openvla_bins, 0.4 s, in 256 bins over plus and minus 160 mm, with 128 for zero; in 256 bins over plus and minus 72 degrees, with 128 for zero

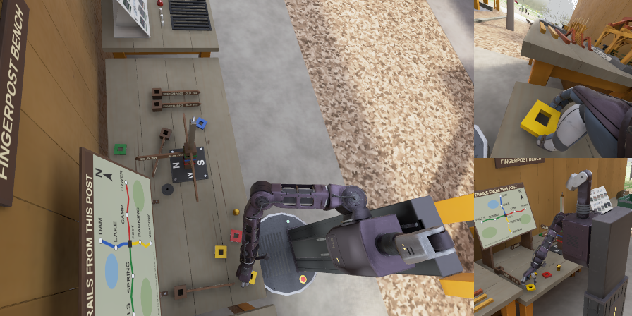R 49 535 1202, 8 44 89, -30 87 -40, 49, tips 12 9 104, 20 70 105, 5 70 105, -8 33 49, -18 33 45. Base. Camera 1303, 20 -36 -91

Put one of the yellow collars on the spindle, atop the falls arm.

138 116 89 125 128 126 108 128 128 128 128 128 128 128 128 128 128 129 127 128 129 128 128 128 128
